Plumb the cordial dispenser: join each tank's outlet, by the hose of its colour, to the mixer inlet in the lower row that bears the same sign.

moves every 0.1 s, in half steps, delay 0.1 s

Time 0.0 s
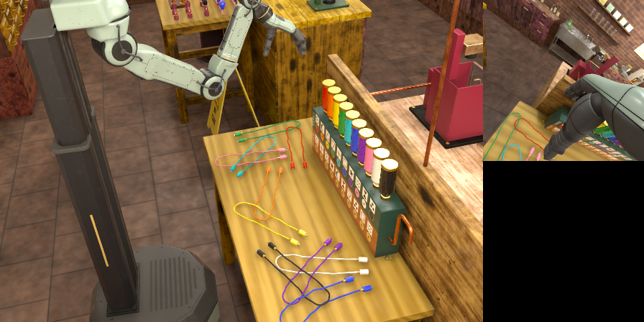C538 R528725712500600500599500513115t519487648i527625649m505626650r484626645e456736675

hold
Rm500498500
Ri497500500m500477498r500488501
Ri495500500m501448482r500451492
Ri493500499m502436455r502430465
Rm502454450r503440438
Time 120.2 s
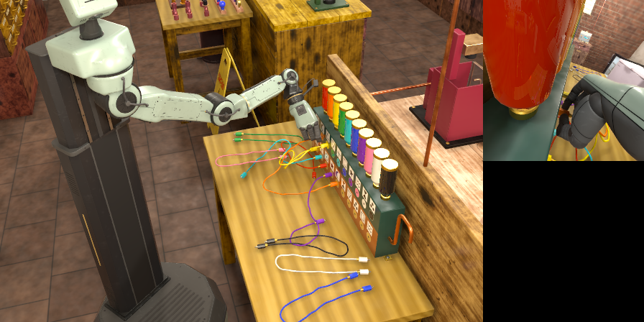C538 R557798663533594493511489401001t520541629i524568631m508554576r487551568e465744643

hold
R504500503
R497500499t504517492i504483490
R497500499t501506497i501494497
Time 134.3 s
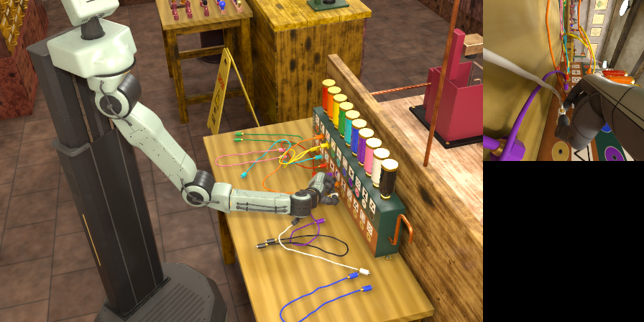C538 R568821608578556526483480596003t521538628i526566631m508554574r487552566e447781579

Rm500500501
R502498499502500495500
R502494499504500486500
R502494499503500485500
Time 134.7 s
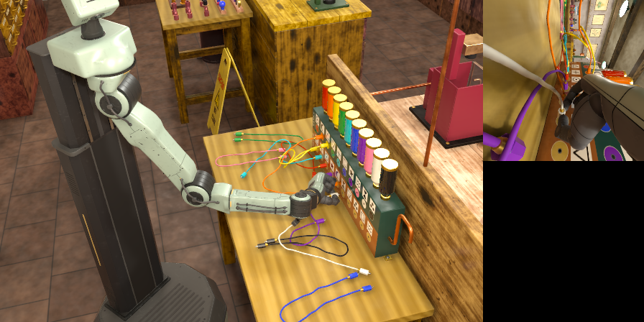C538 R568820608580553527482479596003t521538628i526566631m508554575r487552566e447781578

R504498500
R509500500501500497500
R510498501
R508498502
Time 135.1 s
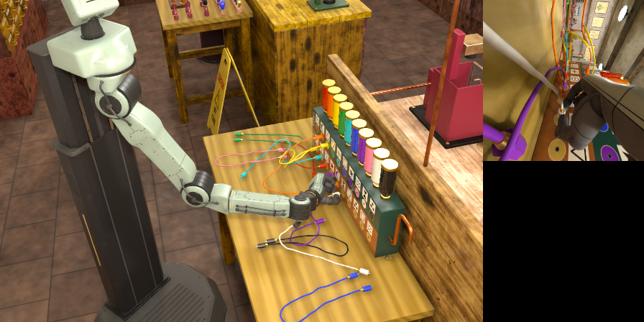C538 R569819608583548527481479596003t521538628i526566631m508554575r487552566e447781578

R507500501
R507500501
R507498501500498500500
R507500501500494500500t501507496i501489494m500500501r500499501
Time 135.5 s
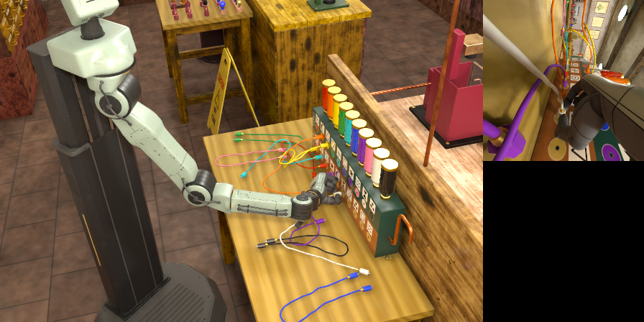C538 R571819608583549528480479596003t522538628i526567631m508554575r487552566e449780578

R507500501501494497500t501510495i502487493
R508500502501496497500t501512493i502485491
R509500504500496500500t501514493i500484490
R509500504t502516491i497483489
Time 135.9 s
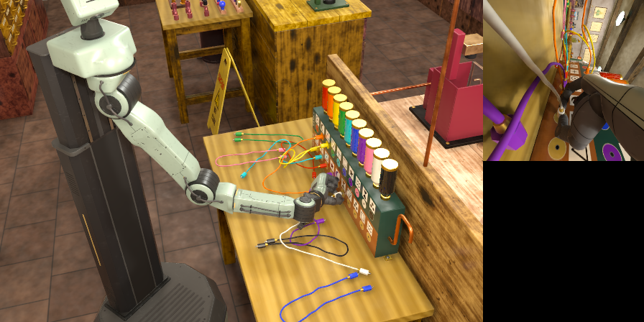C538 R571820608582548531476479595003t521539628i529566631m508555576r487551567e451778577

R514498504500498500500i501481487
R516498505499496498500
R518500504t502517490
R520500503502498499500
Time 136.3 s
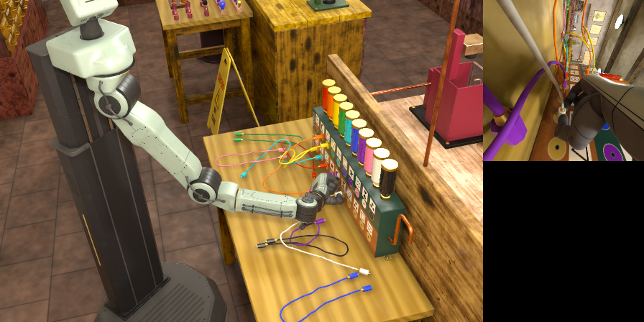C538 R572819608582548533474479594003t522538628i526567631m508555576r487551567e453777577

hold
hold
hold
hold
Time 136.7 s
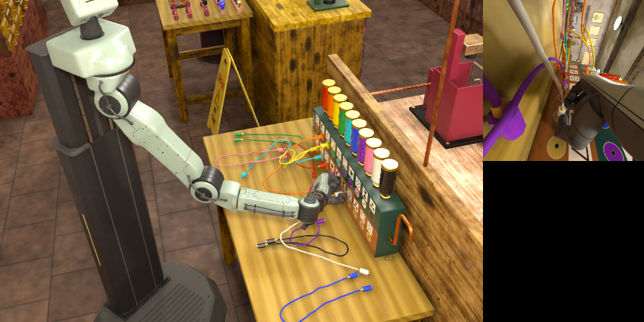C538 R573819609581547534473479594003t522538628i526567630m508555576r487551567e455775576

hold
hold
hold
R504502500t503517490
R502500499t502513493i502485491
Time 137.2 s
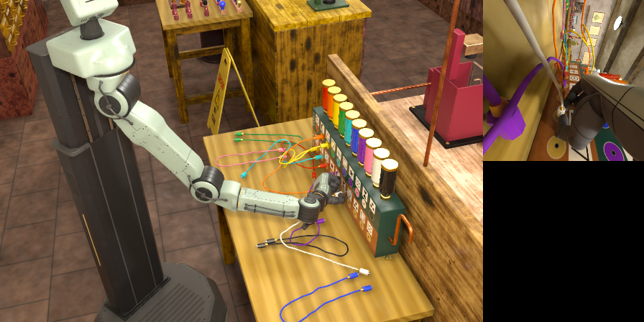C538 R573819609581547534473479594003t522538628i526566630m508555576r487551567e456775576

Rt501505498i501495498
Rt500500499i499500500
Rt500499500i499501500
Rt500498500
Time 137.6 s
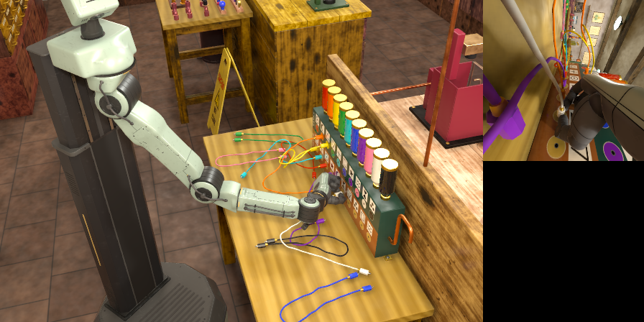C538 R573819609582547534473479594003t521538628i526567630m508555576r487551567e455775576

Rt500498500i500502500
Rt500497500i500504500
R500498500t500497500i500505500
Rt500499500i499505500m500499502r500499502
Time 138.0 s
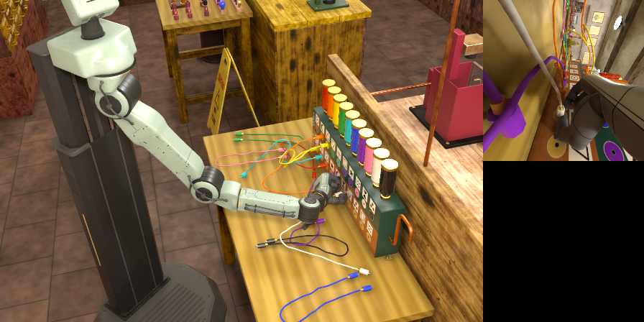C538 R573819608582547534474479594008t521535628i525570630m508555576r487551567e455775576

Rt501501500i499505500m500499506r500498506
R497502499t501503501i499503501m500500507r500497508
R482510492m500500507r500498508
R468516484m500500507r500499506
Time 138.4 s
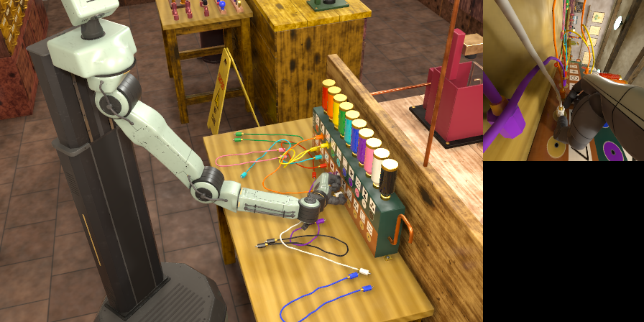C538 R573819608582547534473479594010t522536629i524575630m508554582r487549574e455775576

R468514488t500501500m500499506r500500504
R479506496
R490502499
Rr500500501
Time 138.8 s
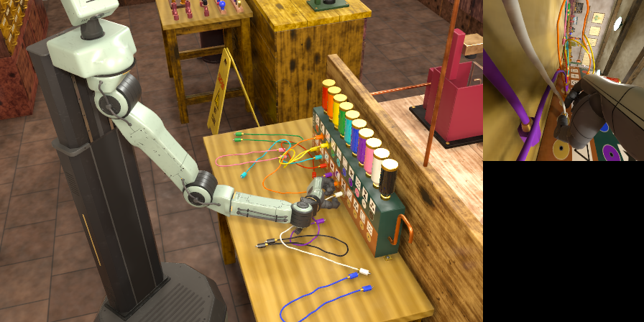C538 R567821606582547534474479594008t522537629i524575631m508553589r487548579e449779576

hold
R499500498t500501500i500498500m500500501
Rt500500499i500499499
Rt500504498i500495498m500500499r500500498
Rt500502500i500499500m499500500r500501500
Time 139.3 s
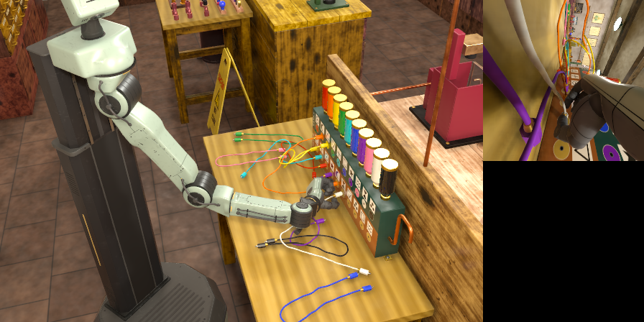C538 R567822606582547534473479594007t522537629i524574631m508553590r487548580e449780576

Rt500502499i500498499m500500499r500500499
Rt500499501i500501501m500500501r500500501
Rt500500501
Rt500500501
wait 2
R500496500t500504500i500497500
R502492499t500505500i500495500
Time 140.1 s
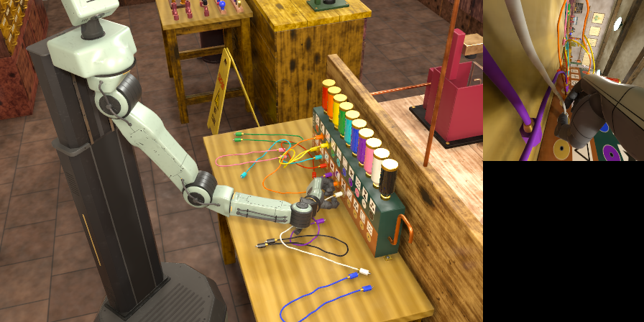C538 R567822606581547534473479594004t522540629i524573630m508553590r487548580e449780576

Rt500505500
Rt500504500i501495500
R500500500t500503500i501495500
Rt500499500i500498500
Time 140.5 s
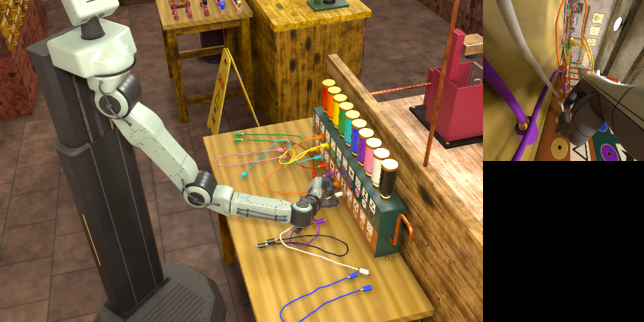C538 R567821606582547534473479594000t522545629i525568631m508553590r487548580e449779576

Rt500504497i500495497m500500499r500500499
Rt500506497i501494497m500500497r500500497
Rt500505498i501496498m500500496
R501500502i501495498r500501497
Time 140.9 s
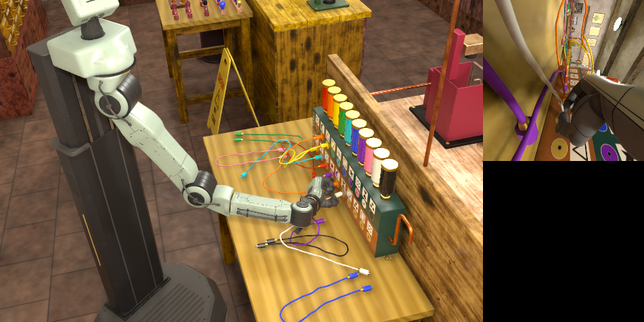C538 R567821606581547534473479594000t522544629i525566631m508553588r487548578e449780576

R501500506t500506497i501495497m500500498
R501500511i501494497
R505500509t500507497m500500499r500500499
R508500507i501493496m500500499
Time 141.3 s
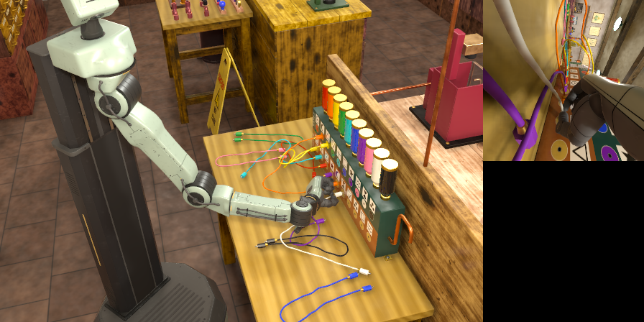C538 R567821607581547534474479594000t523545629i525567631m508553585r487549576e449780576

R512500505t500508497i501492496m500500498r500500499
R515500506
R517500506t501509496i502491495r500500499
R522498506
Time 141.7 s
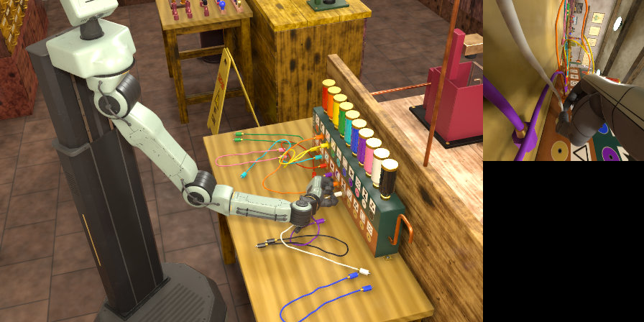C538 R567821607581547534474478594000t523545628i525567631m508553583r487549575e449780577

R525498507
R525498507t500510497i502489495m500500499r500500499
hold
R524500502t500510497i502487494m500500498r500501498
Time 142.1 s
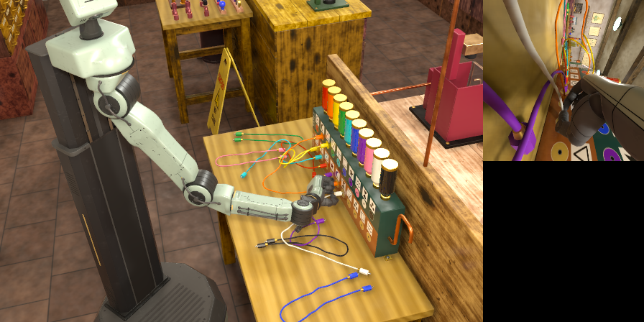C538 R567821608581547534473478594000t524546626i525568631m508553583r487549574e450779577

hold
R523500501t500511496i501486493
R522500502
R519498501t500512496i501485492m500500499r500500499
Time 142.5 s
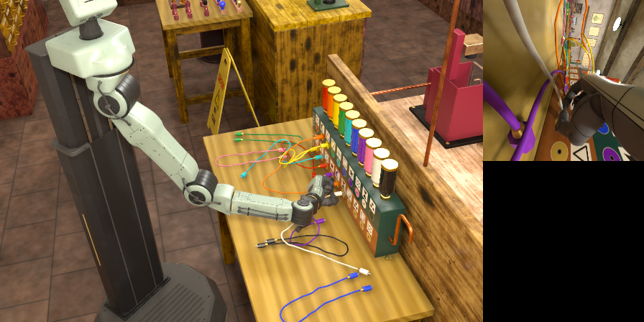C538 R567821608581547534473478594000t524547626i527568631m508553581r487550572e450779577

R516494500
R521494500t501513495i503484492m500500499
R524496502
R529496502t501514494i503483491m500500499r500500499
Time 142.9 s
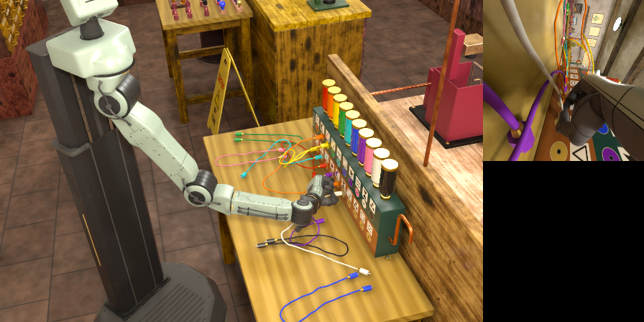C538 R567820608581548534473478594000t523547626i524568631m508553580r487550571e450779577

R528500505
R526500506t502515493i504482490m500501499
hold
R523502508t502516493m500500499r500501499
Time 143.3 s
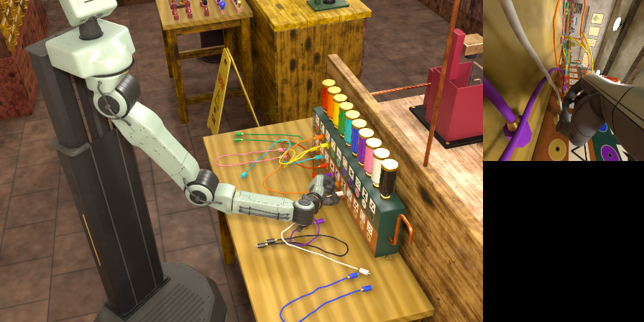C538 R568820607581547534473478594000t522547626i526568630m508553579r487550570e451778576

hold
Rt502517492i504481490m500500499
R522500506
hold
R511500503
R500500500t502514494i503485492m500500499r500500499
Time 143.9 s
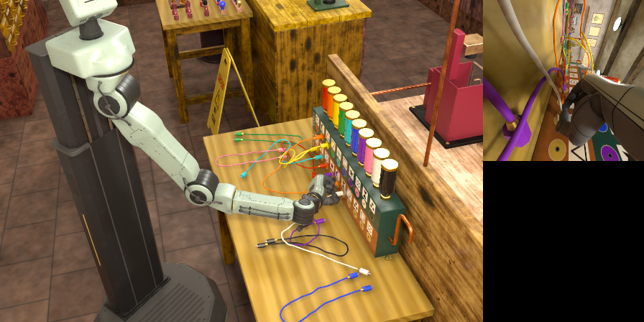C538 R568820607581548534473479594000t523547626i525567630m508554578r487551569e451778576

R498500501t501505497i501495497
R500500500t500499499i500501499m500500501r500500501
Rm500500501r500500501
Rt500498499i500502499
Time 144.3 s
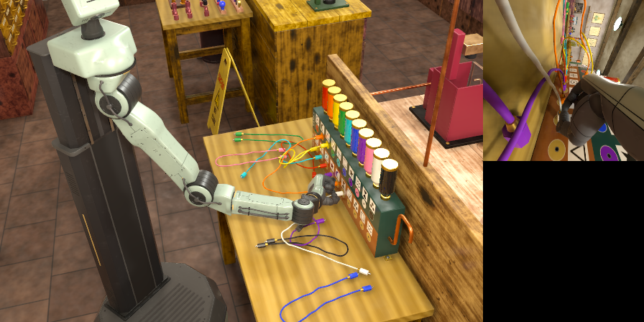C538 R568819607581547534473479594000t523547627i525567630m508553578r487551569e450779577

Rt500496501i499504500m500500502r500499502
Rt500492501i499507500m500499506r500498505
Rt500491502i499508501m500500507r500499506
Ri499506500m500500507r500499506
